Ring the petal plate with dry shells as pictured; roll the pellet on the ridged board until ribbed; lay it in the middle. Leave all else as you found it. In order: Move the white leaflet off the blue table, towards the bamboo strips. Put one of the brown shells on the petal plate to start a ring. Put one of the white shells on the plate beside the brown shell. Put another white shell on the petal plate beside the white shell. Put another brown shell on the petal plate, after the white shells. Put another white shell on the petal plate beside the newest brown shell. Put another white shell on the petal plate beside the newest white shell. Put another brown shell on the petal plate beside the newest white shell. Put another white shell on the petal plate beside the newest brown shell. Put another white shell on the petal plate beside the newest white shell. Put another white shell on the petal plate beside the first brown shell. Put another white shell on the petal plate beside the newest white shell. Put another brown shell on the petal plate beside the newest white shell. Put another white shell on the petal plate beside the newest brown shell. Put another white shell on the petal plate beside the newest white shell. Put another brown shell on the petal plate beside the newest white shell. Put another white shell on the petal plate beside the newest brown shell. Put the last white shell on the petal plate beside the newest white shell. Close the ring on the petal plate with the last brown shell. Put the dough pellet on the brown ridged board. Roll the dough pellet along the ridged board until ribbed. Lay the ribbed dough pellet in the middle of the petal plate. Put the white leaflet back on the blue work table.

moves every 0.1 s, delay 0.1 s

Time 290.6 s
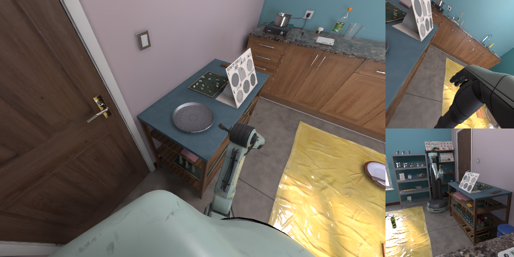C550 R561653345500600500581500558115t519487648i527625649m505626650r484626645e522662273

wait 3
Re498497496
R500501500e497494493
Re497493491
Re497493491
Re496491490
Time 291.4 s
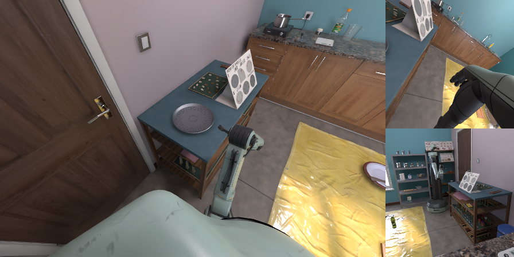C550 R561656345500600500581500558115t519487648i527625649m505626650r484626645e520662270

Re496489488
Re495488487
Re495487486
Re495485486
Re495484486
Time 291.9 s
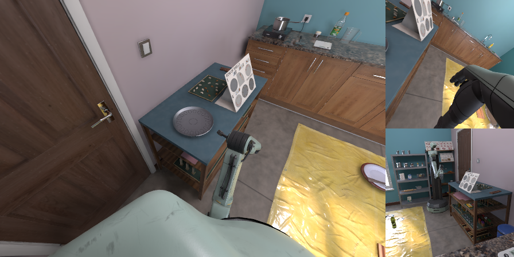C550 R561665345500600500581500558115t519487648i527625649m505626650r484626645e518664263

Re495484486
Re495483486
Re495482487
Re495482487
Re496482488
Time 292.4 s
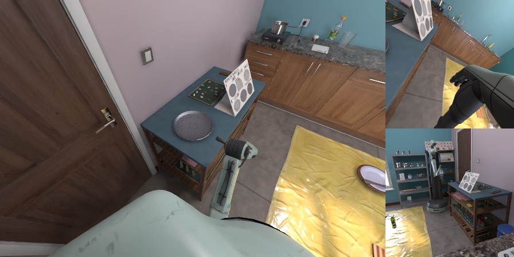C550 R561677345500600500581500558115t519487648i527625649m505626650r484626645e516666256

Re496482489
Re496482489
Re496481490
Re497481490
Re497481491
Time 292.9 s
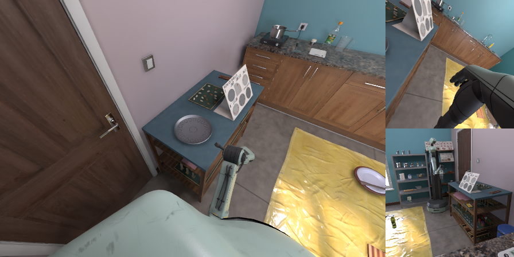C550 R561688345500600500581500558115t519487648i527625649m505626650r484626645e514667251

Re497481491
Re497483493
R500499500e498486494
Re498489496
Re499491496
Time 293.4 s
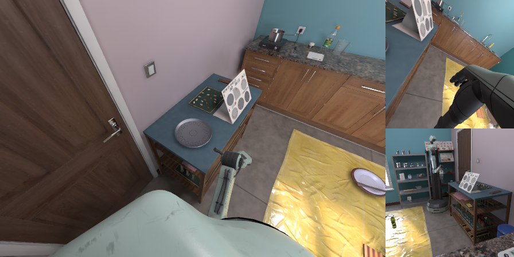C550 R561698345500600500581500558115t519487648i527625649m505626650r484626645e512668247

Re499492497
hold
R500499500
hold
hold
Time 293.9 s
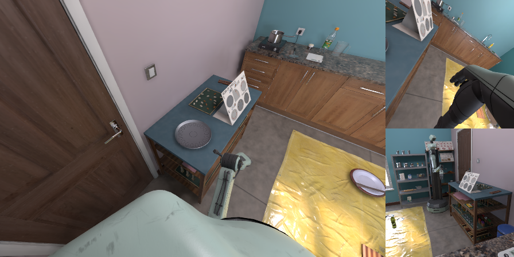C550 R561700345500600500581500558115t519487648i527625649m505626650r484626645e512668247

hold
R504494494t500502501i500498501m500498500r500498500
R509488486t500505501i500495501m500494500r500495500
R514481477t500508501i500492501m500491500r500491500
R517476471t500510501i500490500m500490500r500490500
R519473468t500511500i500490500m500489500r500489500
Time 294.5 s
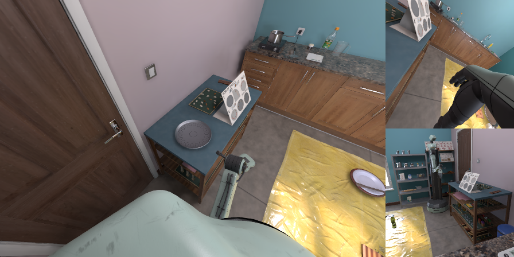C550 R566694338500600500581500558105t520494649i527618650m505619650r484619645e511668243

R520472466t500511500i500490500m500489500r500489500
R521472466t500510500i500490500m500489500r500489500
R521472466t500510500i500489500m500489500r500489500
R521472466t500510500i500490500m500489500r500489500
R521472467t500510500i500490500m500489500r500489500
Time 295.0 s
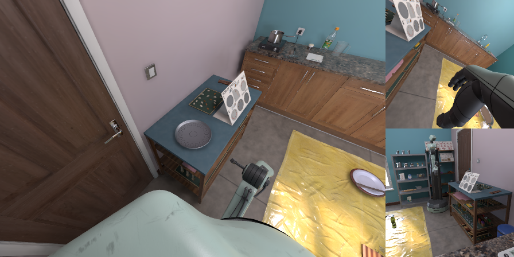C550 R579677317500600501581500558069t520511649i527600650m505600650r484600645e512669241

R521472467t500509500i500490500m500489500r500489500
R521472467t500509500i500490500m500495500r500495500
R520473468t500508500i500495500m500495500r500495500
R518476471t500503500i500496500m500496500r500496500
R514482479t500503500
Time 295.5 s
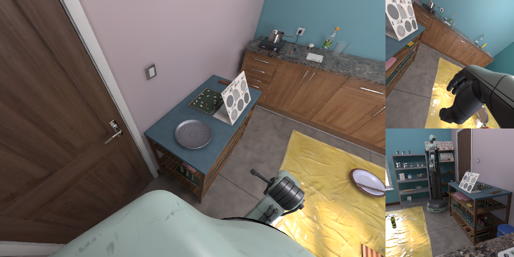C550 R589663301500600501581499558046t520523649i527588650m505590650r484590645e519668245

R509488486t500505499i500495499
R504494493t500501500i500499500
Rt500501500i500501500
Rt500499500i500502500
hold
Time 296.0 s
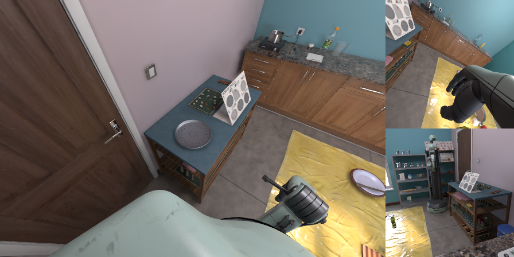C550 R592659296500600500581500558041t520526649i527586650m505587650r484587645e523667246

B501500499
B506500494
R501500500 B513500486
B515500484
B509500491
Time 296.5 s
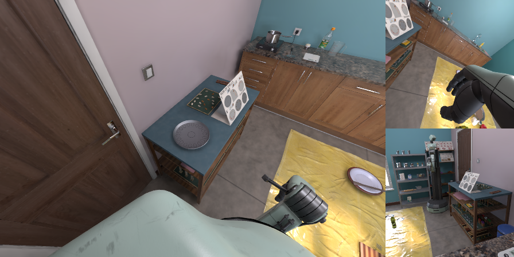C550 R592658296500600500581500558042t520526649i527586650m505587650r484587645e524667247

B508500503
B515500514
B526501524
R503502504 B536501532
R505503505 B544501537
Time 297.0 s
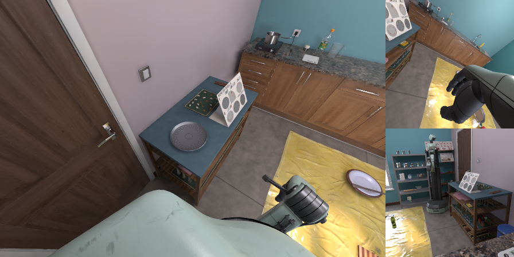C550 R593658296500600501581499558042t520526649i527586650m505587650r484587645e526667250

B551502543
B555502548
B557503549
B556503549
B553502544
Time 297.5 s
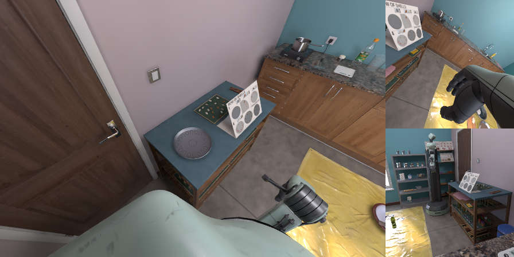C550 R592659296500600500581500558042t520526649i527586650m505587650r484587645e525667249

B548502540
B542502536
B534501528
B523501518
B512500511
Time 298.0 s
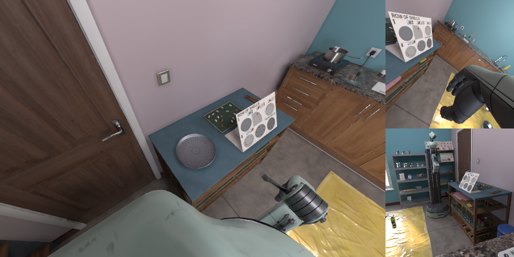C550 R591659296500600500581501558042t520526649i527586650m505587650r484587645e522667246

R499499497 B504500506
B500500511
B499500522
R499500502 B499500533
B500500542
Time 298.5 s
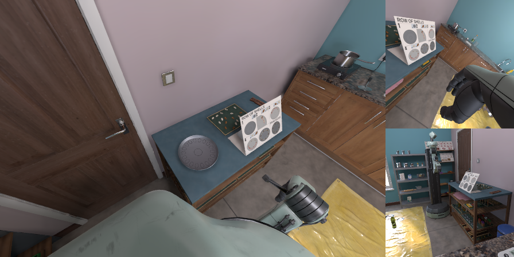C550 R592659296500600500581500558042t520526649i527586650m505587650r484587645e523667247

B500500549
B500500555
B500500560
B500500561
R500500501 B500500560
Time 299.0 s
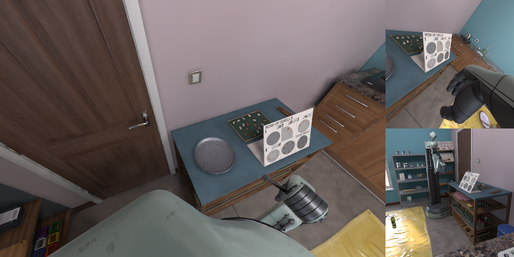C550 R592659296500600500581500558042t520526649i527586650m505587650r484587645e523667247

B500500558
B500500554
B500500547
B500500539
B500500529
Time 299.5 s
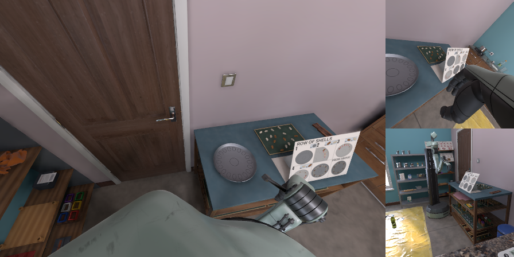C550 R592659296500600500581500558042t520526649i527586650m505587650r484587645e523667247

R501500499 B500500519
B500500508
hold
hold
B500500502
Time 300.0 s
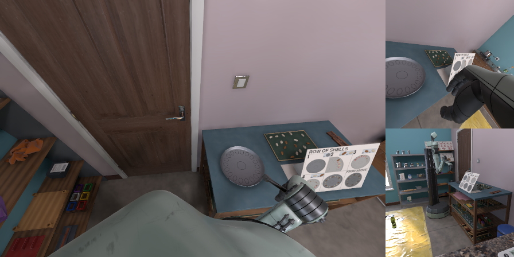C550 R592659296500600500581500558042t520526649i527586650m505587650r484587645e523667247

B500500508
B500500516
B500500525
R499500501 B500500534
B500500542
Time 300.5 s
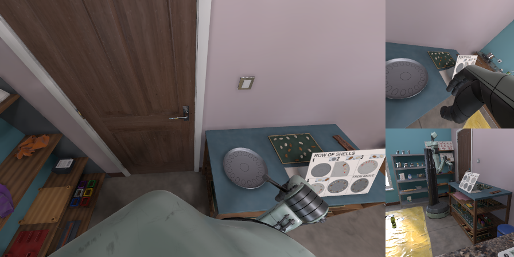C550 R592659296500600500581500558042t520526649i527586650m505587650r484587645e523667247

B500500548
B500500553
B500500558
B500500561
B500500563
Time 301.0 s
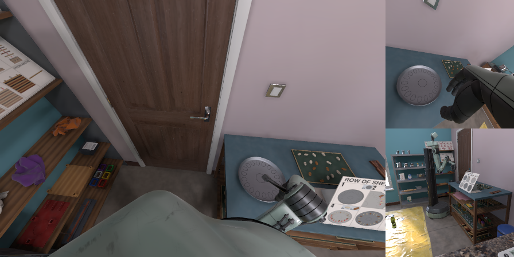C550 R592659296500600500581500558042t520526649i527586650m505587650r484587645e522667247

B500500564
B501500564
B501500562
B500500558
B500500555
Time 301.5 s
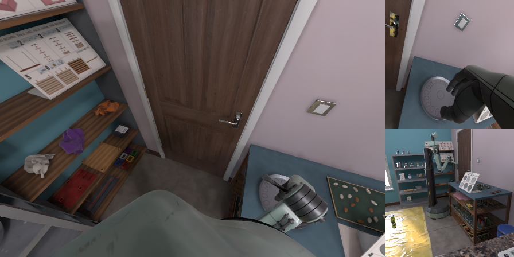C550 R592659296500600500581500558042t520526649i527586650m505587650r484587645e522667247

B500500550
B500500542
B500500535
B500500527
B500500519
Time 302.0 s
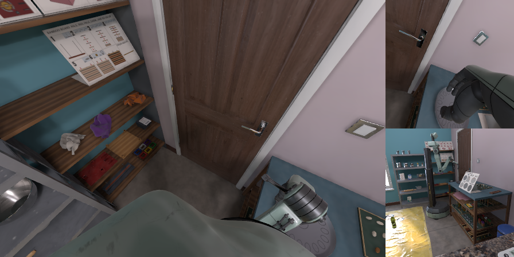C550 R592659296500600500581500558042t520526649i527586650m505587650r484587645e523667247

B500500510
R501500499 B498500499
R501500499 B494500486
B488500472
R499499498 B483501460
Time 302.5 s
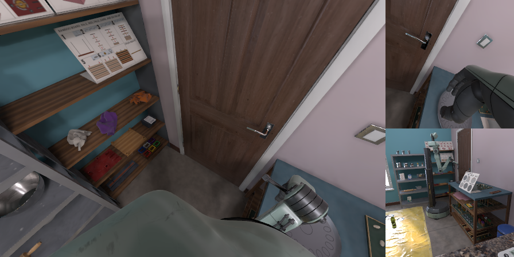C550 R592659296500600500581500558042t520526649i527586650m505587650r484587645e522667246

B479501451
R499499498 B477501448
B477501447
B479501450
B482501457
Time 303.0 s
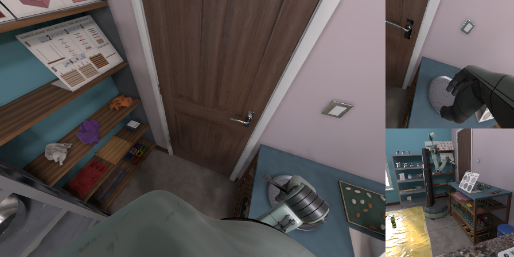C550 R592659296500600500581500558042t520526649i527586650m505587650r484587645e523667246

B486501469
B492500483
R500500502 B497500492
B499500488
R501501502 B498500476
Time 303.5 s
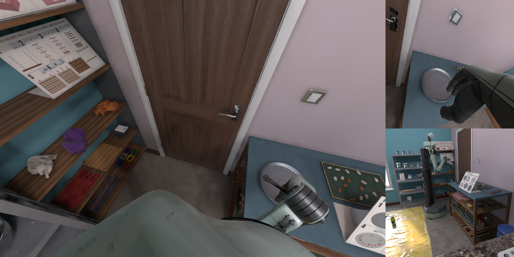C550 R592658296500600500581500558042t520526649i527586650m505587650r484587645e523667246

B497500463
R500499497 B496500454
B496500447
B495500444
B495500445
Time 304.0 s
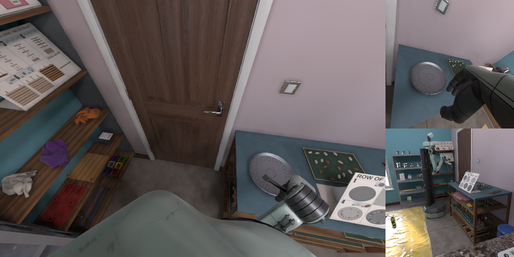C550 R592659296500600500581500558042t520526649i527586650m505587650r484587645e523667246

B496500449
B497500456
B497500466
B498500480
R499500501 B500500491
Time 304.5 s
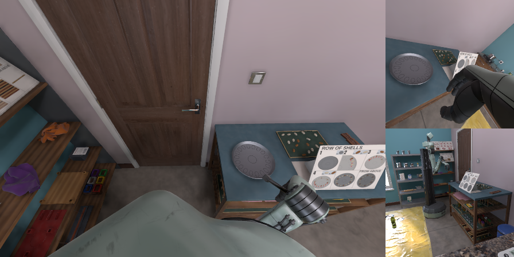C550 R592659296500600500581500558042t520526649i527586650m505587650r484587645e523667247

R499500502 B506500490
B516500478
R502501500 B526499464
B533499454
R504502500 B536499450
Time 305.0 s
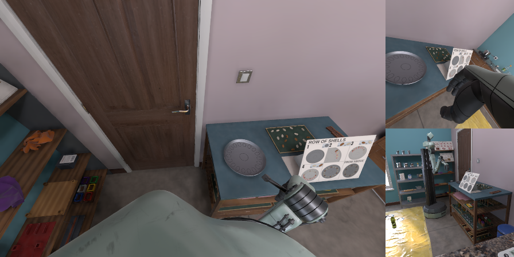C550 R592658296500600500581500558042t520526649i527586650m505587650r484587645e526667247

B536499448
B533499452
B527499462
R499499500 B518500475
hold
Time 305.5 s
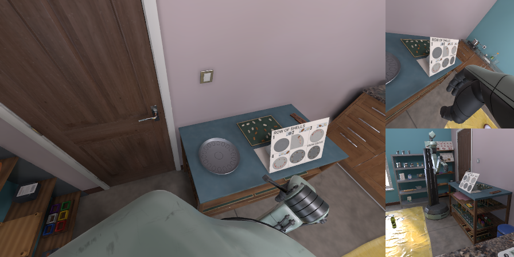C550 R592659296500600500581500558042t520526649i527586650m505587650r484587645e523667246

R497499500 B501500503
B499500512
B499500519
B500500526
B501500533
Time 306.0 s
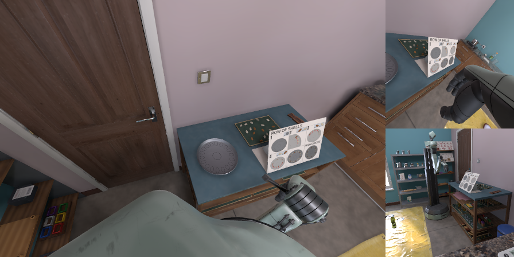C550 R592659296500600500581500558042t520526649i527586650m505587650r484587645e523667247

R500500501 B500500539
B500500545
R498499500 B500500550
B500500555
B499500559
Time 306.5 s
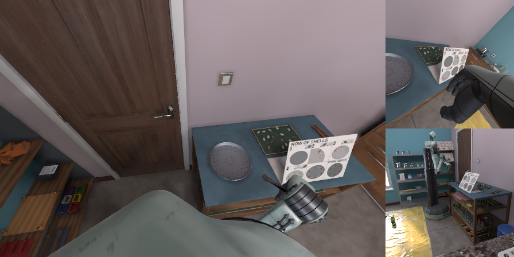C550 R592659296500600500581500558042t520526649i527586650m505587650r484587645e523667247

B500500562
B500500564
B500500565
B500500566
R500500500 B500500567
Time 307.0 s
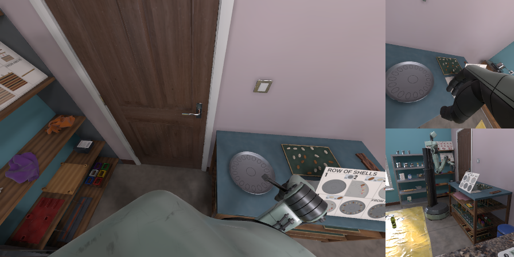C550 R592659296500600500581500558042t520526649i527586650m505587650r484587645e523667247

B500500565
B500500563
B500500560
B500500557
B500500553
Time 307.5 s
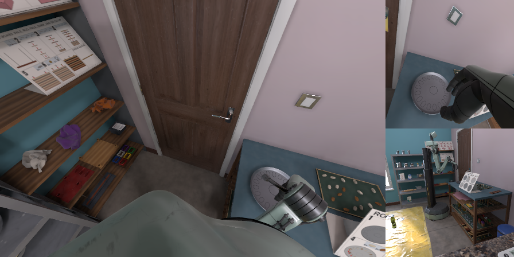C550 R592659296500600500581500558042t520526649i527586650m505587650r484587645e523667247

B500500548
B500500542
B500500536
B500500530
B500500523
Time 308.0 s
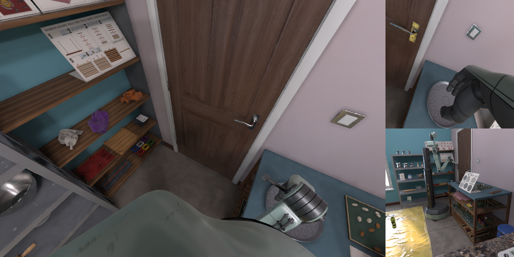C550 R592659296500600500581500558042t520526649i527586650m505587650r484587645e523667247

R501500499 B500500516
B500500508
B499500500
B498500491
B497500480
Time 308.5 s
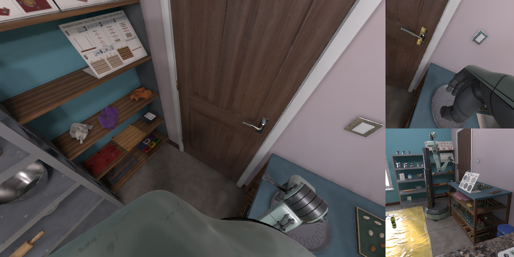C550 R592659296500600500581500558042t520526649i527586650m505587650r484587645e523667246

B495500471
R500500498 B494500463
B493501455
B491501448
B490501444
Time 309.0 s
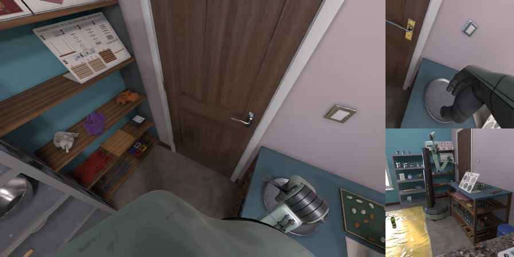C550 R592659296500600500581500558042t520526649i527586650m505587650r484587645e523667245

R500499500 B490501440
B490501438
B489501437
B489501438
B490501440
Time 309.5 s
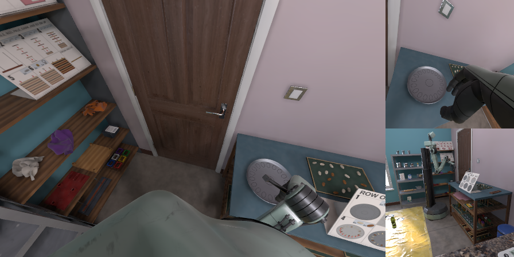C550 R592659296500600500581500558042t520526649i527586650m505587650r484587645e523667245

B491501445
B492501449
B493501456
B494501464
B495500473
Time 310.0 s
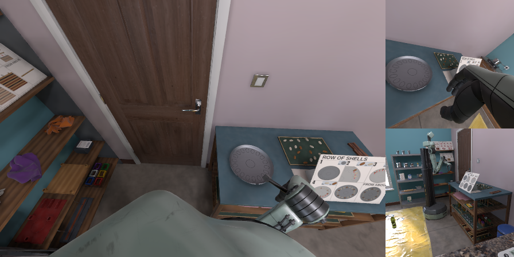C550 R592659296500600500581500558042t520526649i527586650m505587650r484587645e523667246

B497500481
B499500490
R500501502
hold
R500500500
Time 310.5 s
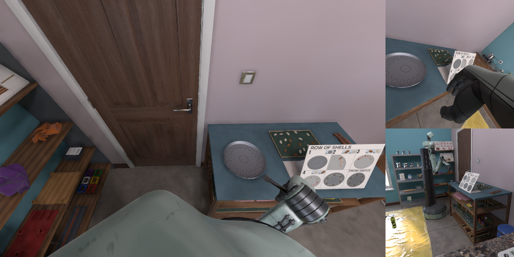C550 R592659296500600500581500558042t520526649i527586650m505587650r484587645e523667246

hold
hold
hold
hold
B501500498
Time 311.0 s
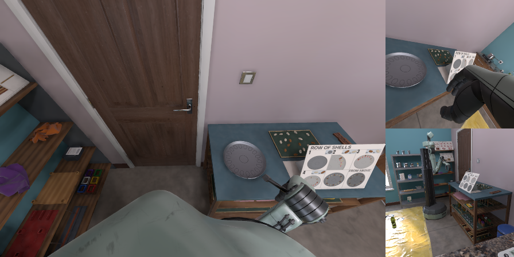C550 R592659296500600500581500558042t520526649i527586650m505587650r484587645e523667247

B507500489
B516500474
B525499460
R504502501 B530499451
B532498450
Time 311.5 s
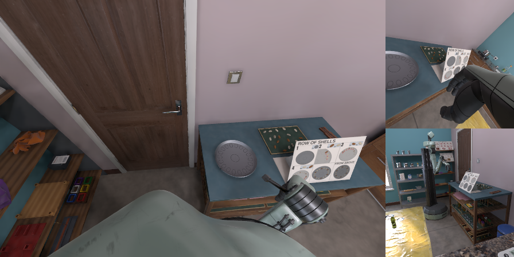C550 R592659296500600500581500558042t520526649i527586650m505587650r484587645e523667246

B529499453
B522499465
B513499479
B504500495
R497499500 B500500509
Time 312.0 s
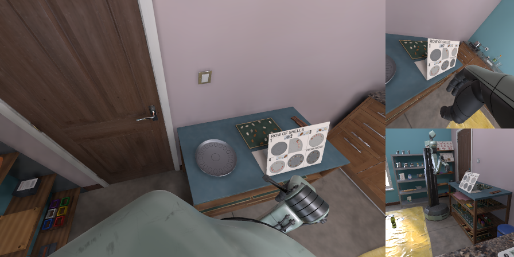C550 R592659296499600500581500558042t520526649i527586650m505587650r484587645e522667246

B500500521
B500500530
B500500538
R501500501 B500500545
R499499501 B500500552
